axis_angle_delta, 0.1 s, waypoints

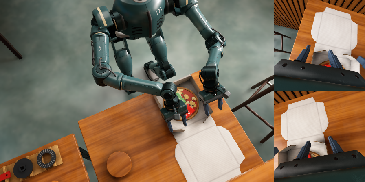R 660 -87 107, 58 2 -82, 2 -100 -1, 60. L 658 102 113, 58 0 -82, 1 -100 1, 60. Base. Camera 841 -332 1189, -36 12 -92, 39 92 -3

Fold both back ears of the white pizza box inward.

right position: 3.6 -0.2 -4.5; rotation: 0.02 1.00 -0.01 6.4
left position: 3.7 0.2 -5.2; rotation: -0.01 1.00 0.01 6.2
base: -0.1 0.0 0.0
